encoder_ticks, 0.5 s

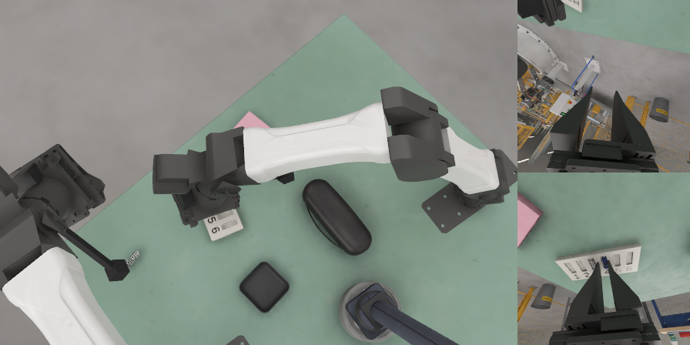R joints 59 42 69 54 85 -19, 305 101 23, 7 26 -96, -98 21 -1, 14. L joints -7 -7 105 48 65 -2, 396 270 176, 55 -35 -76, 15 93 -33, 37. Camera 100 170 929, 22 -16 -96, -57 -82 1
2716,2526,2830,2666,3020,1834,14,1971,1971,3243,2595,2793,2028,37

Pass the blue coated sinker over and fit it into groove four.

2716,2525,2735,2771,3020,1834,14,1971,1971,3243,2595,2793,2028,37
